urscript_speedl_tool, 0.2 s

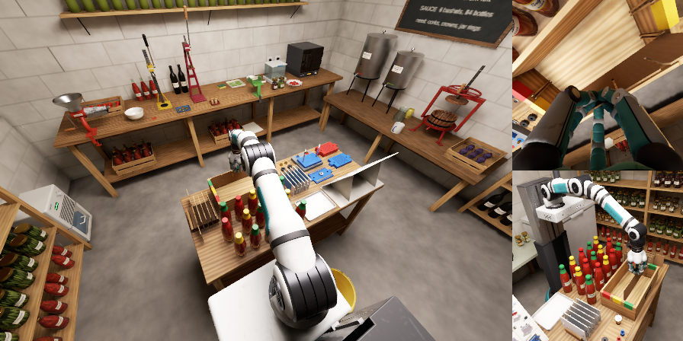R -111 817 804, -4 100 2, -45 -3 89, 10, tips 0 -10 144, 11 -3 147, 8 12 147, -7 12 147, -11 -3 147. Base. Camera 1010, 0 72 70, 100 0 0

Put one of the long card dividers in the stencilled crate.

speedl(in_tool([0.000, -0.006, 0.045, 0.00, 0.00, 0.00]), a=5)
rq_move(255)
set_thumb([0.000, 0.000, 0.000])
set_index([0.000, 0.000, 0.000])
set_middle([0.000, 0.000, 0.000])
set_ring([0.000, 0.000, 0.000])
set_little([0.005, -0.001, 0.000])
set_base([0.000, 0.000, 0.00])
